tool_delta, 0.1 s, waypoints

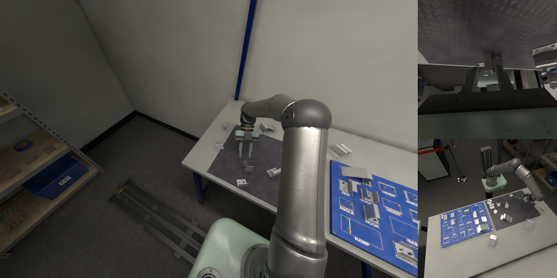R 182 593 390, -6 71 -70, 100 0 -10, 35. Base. Camera 661, 0 77 64, 100 0 0

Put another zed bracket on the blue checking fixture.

R499501536500501500500 B500500500
